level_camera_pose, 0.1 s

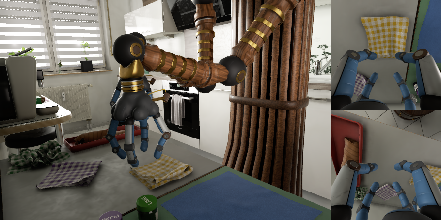R -142 213 862, -11 99 -9, 12 -7 -99, 69, tips 0 -45 179, 45 0 179, 0 44 179, -45 0 179. L -87 255 599, 2 100 1, 99 -2 -14, 78, tips 0 49 179, 48 0 178, 0 -49 178, -48 0 178. Base. Camera 1100, -1 22 98, 100 5 0
R465553466489599491512493401069t500500500i500500500m500500500r500500500 L478564400502600501599498486078t500500500i500500500m500500500r500500500 B500500500

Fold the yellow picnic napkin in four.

Rt500501500 L480561401499600500599501485080t500501500i501500500m500499500r499500500
